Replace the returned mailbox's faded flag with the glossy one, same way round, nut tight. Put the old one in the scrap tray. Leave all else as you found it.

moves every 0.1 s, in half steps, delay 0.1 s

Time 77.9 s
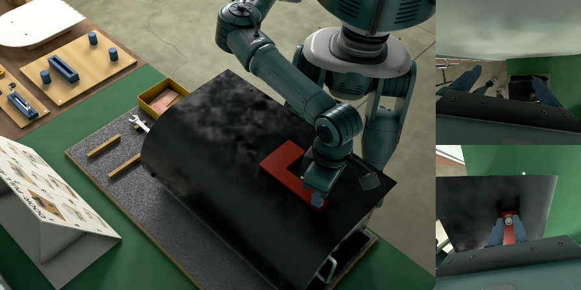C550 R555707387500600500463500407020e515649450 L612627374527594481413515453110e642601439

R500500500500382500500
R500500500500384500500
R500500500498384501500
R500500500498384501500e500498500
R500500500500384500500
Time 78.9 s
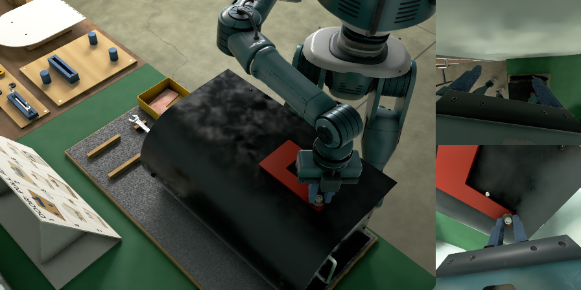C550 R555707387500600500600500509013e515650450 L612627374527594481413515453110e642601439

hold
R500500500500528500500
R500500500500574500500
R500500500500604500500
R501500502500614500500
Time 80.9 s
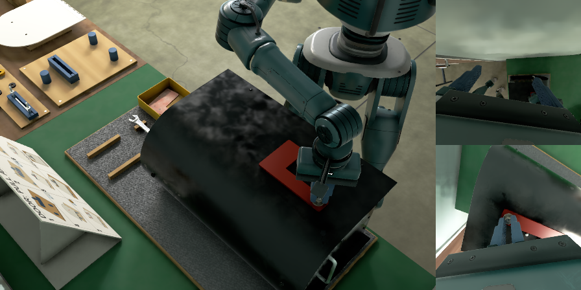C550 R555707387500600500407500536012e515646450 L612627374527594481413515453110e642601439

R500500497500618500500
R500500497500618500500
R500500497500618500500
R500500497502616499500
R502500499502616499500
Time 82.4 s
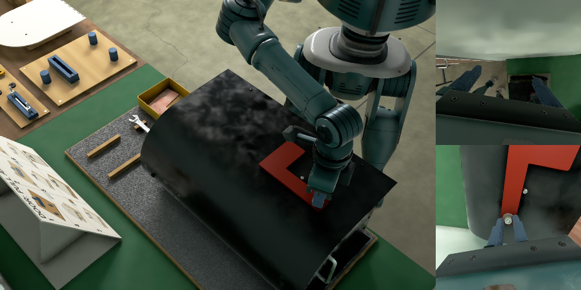C550 R555707387500600500540500592020e515644451 L612627374527594481413515453110e642601439

R500500500500408500500
R500500500500388500500
R499502498498384501500
R500500500498384501500
R500500500500382500500
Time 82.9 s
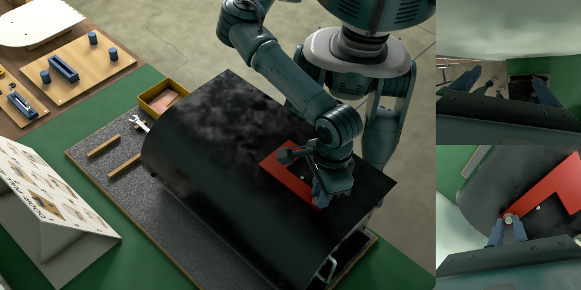C550 R555707387500600500455500589020e515645450 L612627374527594481413515453110e642601439

R500500500500382500500
R500500500499382498500
R500500500499384498500
R498500501498384501500
R500500500498384501500
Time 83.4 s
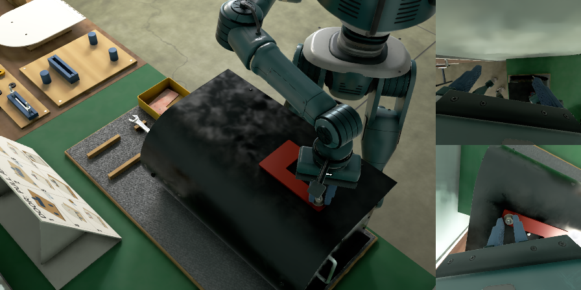C550 R555707387500600500400500500020e515647450 L612627374527594481413515453110e642601439

R500500500500384500500
R500500500500384500500
R500500500499384498500
R500500500499382498500
R499502498498384501500
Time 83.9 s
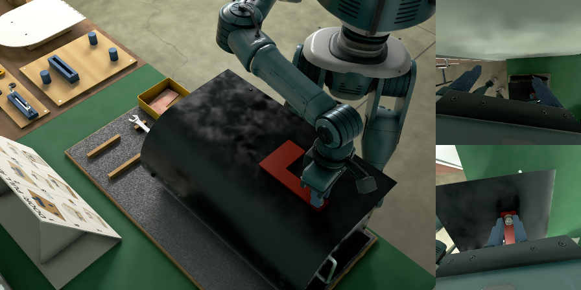C550 R555707387500600500453500412020e515649450 L612627374527594481413515453110e642601439

R500502500498384501500
R500500500500384500500
R500498500500384500500
R500500500500384500500
R500500500500384500500
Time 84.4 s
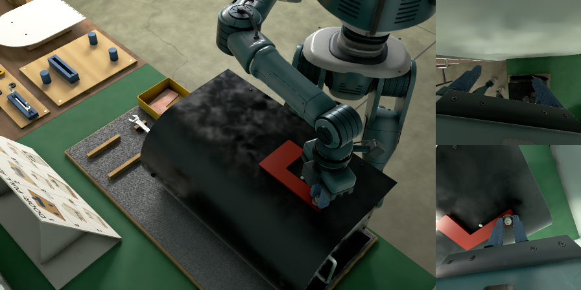C550 R555707387500600500557500418020e515650450 L612627374527594481413515453110e642601439

R500500500500384500500
R500500500499384498500
R500500500499392498480
R500500500498432501500
R500500500498474501500
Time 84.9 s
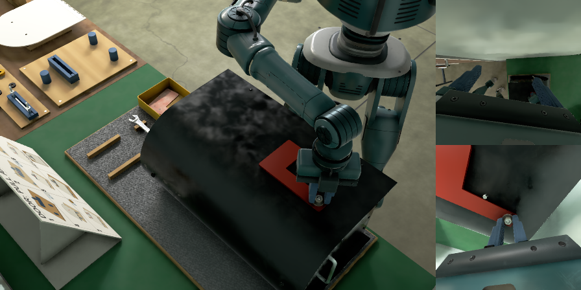C550 R555707387500600500600500506013e514651450 L612627374527594481413515453110e642601439

hold
R500500500500508500500
R500500500500550500500e502494499
R500500500502592499500
R500500500502612499500
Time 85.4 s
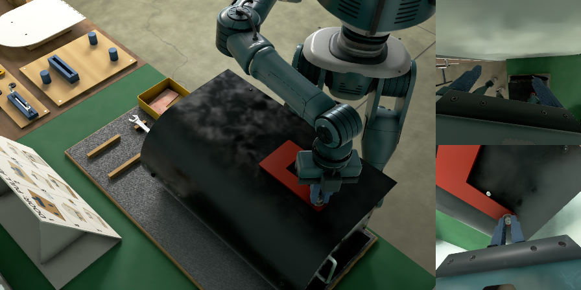C550 R555707387500600500599500486012e514650450 L612627374527594481413515453110e642601439

R500500500502616499500
R502500499502616499500
R502500499502616499500
R502500499502616499500
R502500499502616499500e501488502
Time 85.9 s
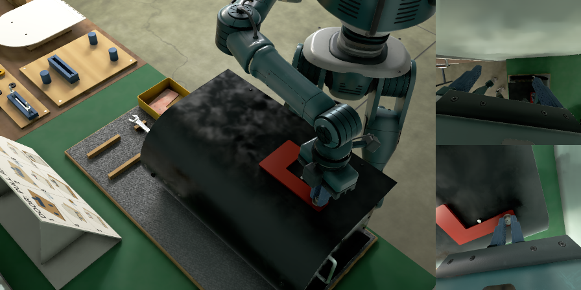C550 R555707387500600500534500406012e514650451 L612627374527594481413515453110e642601439

R502500499502616499500 Le499500498
R502500499502616499500
R502500499502618499500
R502500499502618499500
R502500499502616499500
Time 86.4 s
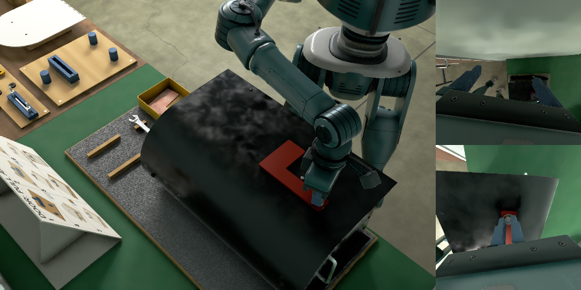C550 R555707387500600500432500426012e514647451 L612627374527594481413515453110e642601439

R502500499502618499500
R503500497502616499500
R502500499502616499500
R502500499500616500500
R502500499500618500500
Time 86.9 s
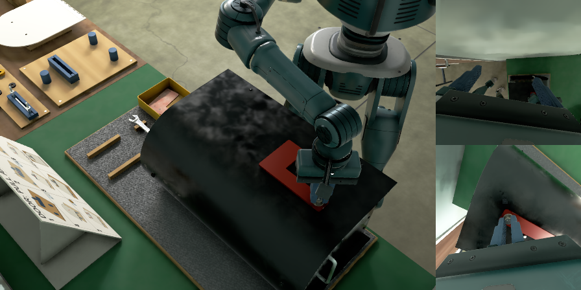C550 R555707387500600500403500526012e515646451 L612627374527594481413515453110e642601439

R500500497502618499500
R500500497502616499500
R502500499502616499500
R502500499502618499500
R502500499502616499500
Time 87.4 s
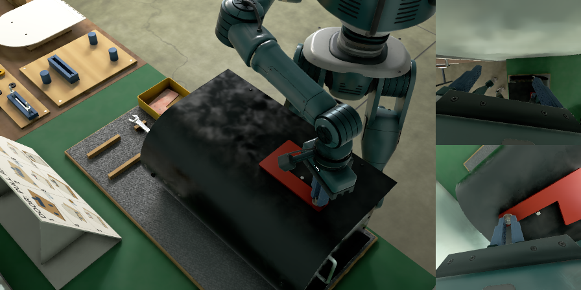C550 R555707387500600500479500598012e515645451 L612627374527594481413515453110e642601439

R502500499502608499500
R502500499502570499500
hold
hold
hold
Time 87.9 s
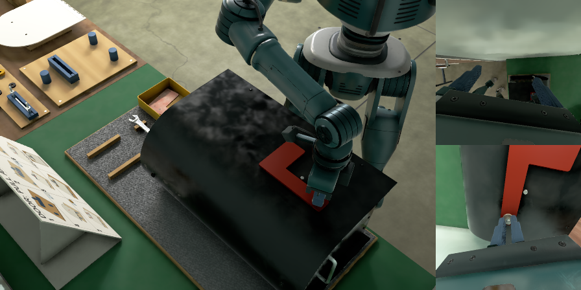C550 R555707387500600500541500591012e515644451 L612627374527594481413515453110e642601439

R502500499500500500510
R502500499500500500508
hold
hold
R498500501500474500500
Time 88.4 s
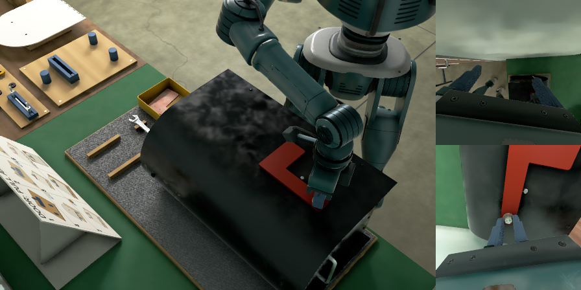C550 R555707387500600500541500591020e515644451 L612627374527594481413515453110e642601439

R500500500500428500500
R500502500500394500500
R500502500500384500500
R500500500498384501500
R500500500498384501500
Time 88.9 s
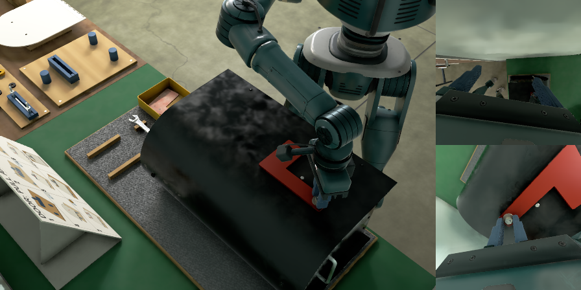C550 R555708387500600500464500593020e515646450 L612627374527594481413515453110e642601439

R498500501500382500500
R500500500500384500500
R500500500499384498500
R500500500499384498500
R499500498498384501500
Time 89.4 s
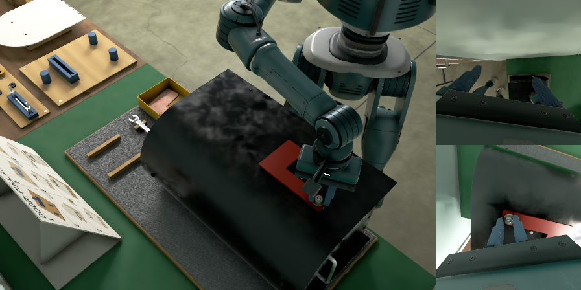C550 R555707387501600500401501511020e515648450 L612627374527594481413515453110e642601439

R499500498498384501500
R500500500500384500500
R500500500500384500500
R500500500499384498500
R500500500499382498500
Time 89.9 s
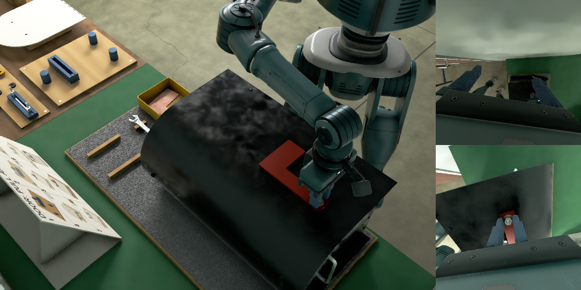C550 R555707387500600500444500417020e515649450 L612627374527594481413515453110e642601439

R498500501498384501500
R500500500498384501500
R500500500500384500500
R500500500500384500500
R500500500500384500500
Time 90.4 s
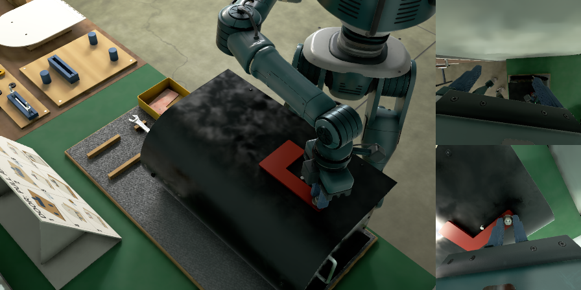C550 R555707387500600500548500412020e515650450 L612627374527594481413515453110e642601439

R500500500500384500500e500496503
R500500500499384498500 Le496500501
R500500500498384501500
R500500500498408501480
R501502502500454500500
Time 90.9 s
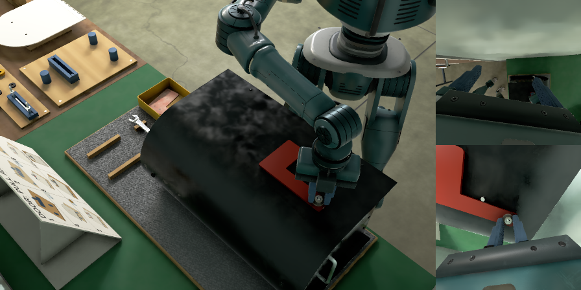C550 R555707387500600500600500499020e515650450 L612627374527594481413515453110e641601439

hold
R500500500
hold
hold
R500500500500526500500
R500500500500570500500
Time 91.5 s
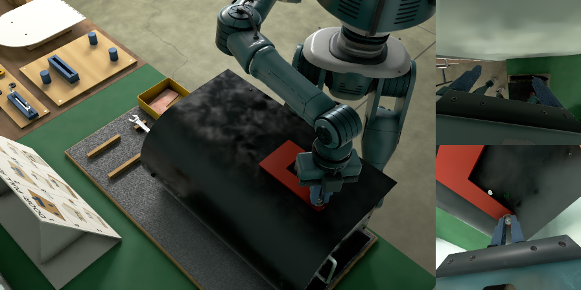C550 R555707387500600500599500510012e514650450 L612627374527594481413515453110e641601439

R500500500502600499500
R500500500502608499500
R500500500502612499500
R502500499502612499500
R502500499503610500500
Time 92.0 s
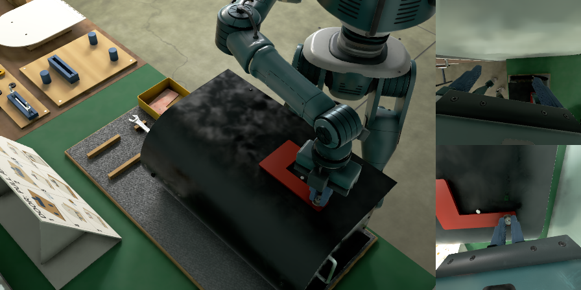C550 R555708387500600500566500424012e514649451 L612627374527594481413515453110e641601439

R502500499502610499500
R502500499502612499500
R502500499502612499500
R502500499500612500500
R502500499502612499500
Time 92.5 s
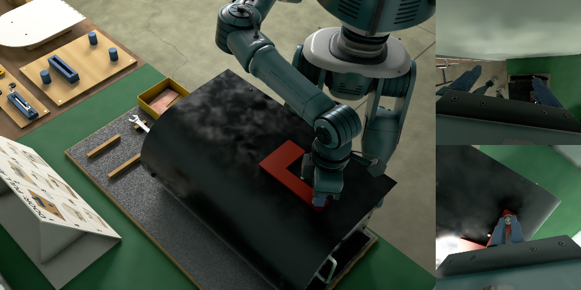C550 R555708387500600500468500405012e514649451 L612627374527594481413515453110e641601439

R502500499502610499500
R502500499500610500500
R503500497500610500500e503490500
R502500499502612499500
R502500499502612499500
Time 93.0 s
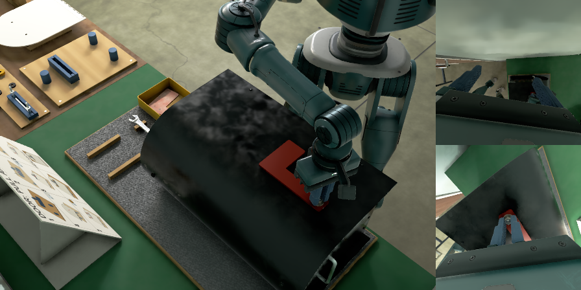C550 R555708387500600500402500479012e515647451 L612627374527594481413515453110e641601439

R502500499502612499500
R502500499500610500500
R500500497500610500500
R500500497502610499500
R500500497502612499500
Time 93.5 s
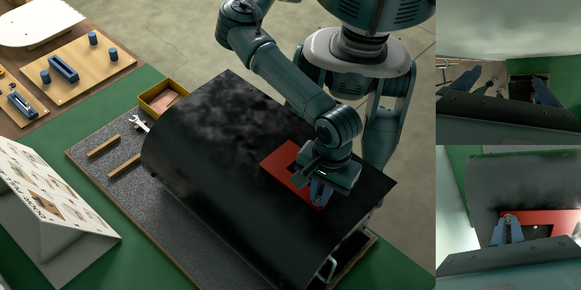C550 R555708387500600500432500574012e515646451 L612627374527594481413515453110e641601439

R502500499500588500500
R502500499500544500500
hold
hold
R502500499500502500510
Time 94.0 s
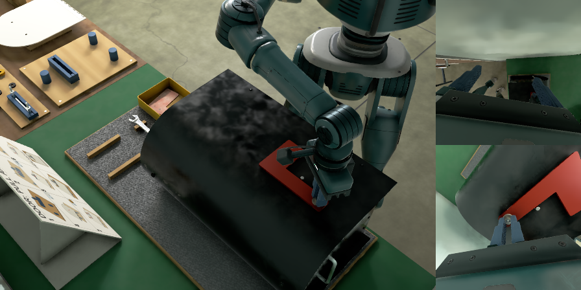C550 R555708387500600500475500597012e515646450 L612627374527594481413515453110e641601439

R502500499500502500508
hold
hold
R497498500
R498488501
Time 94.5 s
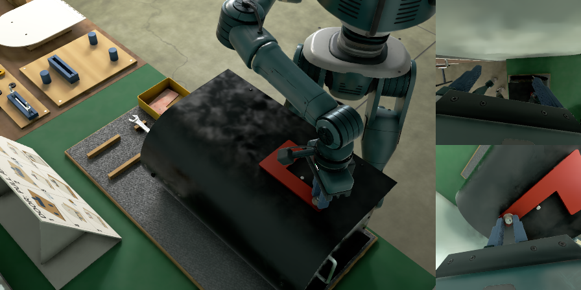C550 R555708387500600500476500597020e515646450 L612627374527594481413515453110e641601439

R497476503
R488466513
R471462530500500500508
R443472556e427470546
R421484577e405478565
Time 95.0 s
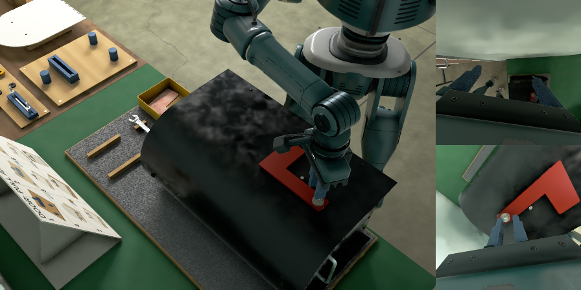C550 R550700392500600500476500597028e506640456 L612627374527594481413515453110e641601439

R407494592500506500500e395488584
R403498596500514500500
R402502598502520499500
R402500598502524499500
R401502600501528502500
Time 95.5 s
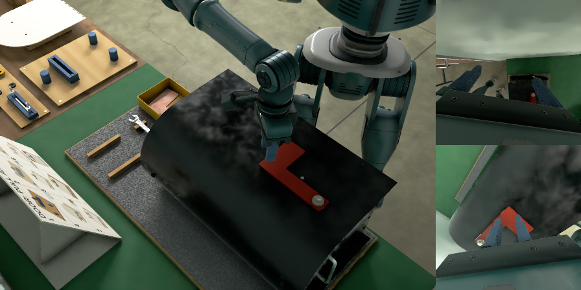C550 R528699414500600499485501599028e484639476 L612627374527594481413515453110e641601439

R400502598501530502500
R401502597503530500500
R401500600503532500500
R401500600503532500500
R401502600501532502500
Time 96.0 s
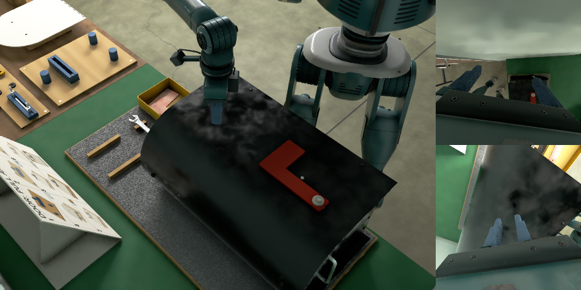C550 R499699443500600499515501599028e468647516 L612627374527594481413515453110e641601439

R401502600501534502500
R401500600503534500500
R401500600503534500500
R401506600501534502500e529542596
R405524596501532502500e531542583
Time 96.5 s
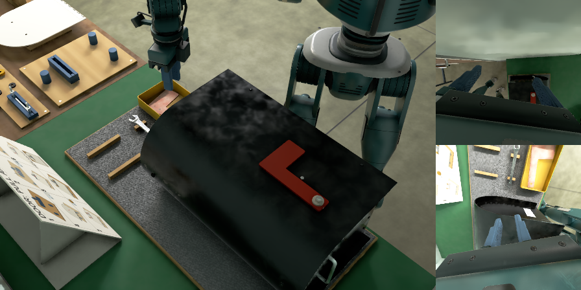C550 R473699469500600500545500590028e472657546 L612627374527594481413515453110e642601439

R415548585500530500500e531532568
R437584561503528500500e526520552
R463616534501526502500e515510527
R483632514501524502500e505502509
R494634505501520502500e495496491
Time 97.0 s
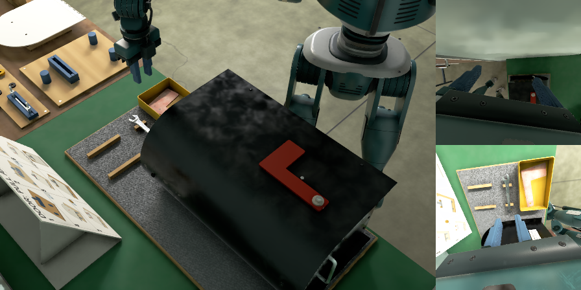C550 R456720486500600500567500575028e477662558 L612627374527594481413515453110e641601439

R499630498498512501500e485486473
R500622497498504501500e477472457
R500600497e475470448
R500570497e481480456
R500536497
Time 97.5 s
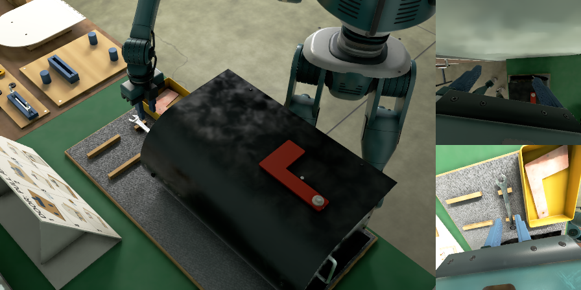C550 R456751486500600500572500570028e472657547 L612627374527594481413515453110e641601439

R500512500
hold
hold
R502518499
R503538497
